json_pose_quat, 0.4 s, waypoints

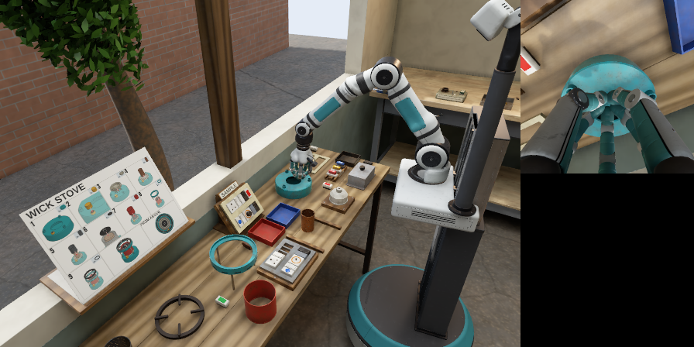R 595 -8 102, 7 3 -100, 100 -6 7, 8, tips 0 -12 147, 12 -4 147, 7 10 147, -7 10 147, -11 -4 147. Base. Camera 156 1370 1056, 36 -76 -54, -92 -39 -5
{"arm": {"position": [0.595, -0.008, 0.102], "rotation": [0.014, 0.726, 0.686, 0.037], "gripper": 0.008, "thumb": [0.000, -0.012, 0.147], "index": [0.012, -0.004, 0.147], "middle": [0.007, 0.010, 0.147], "ring": [-0.007, 0.010, 0.147], "little": [-0.011, -0.004, 0.147]}, "base": [0.000, 0.000, 0.000]}

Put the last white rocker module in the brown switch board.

{"arm": {"position": [0.616, -0.159, 0.101], "rotation": [0.029, 0.747, 0.663, 0.045], "gripper": 0.005, "thumb": [0.000, -0.010, 0.146], "index": [0.010, -0.003, 0.146], "middle": [0.006, 0.009, 0.147], "ring": [-0.006, 0.009, 0.147], "little": [-0.010, -0.003, 0.146]}}
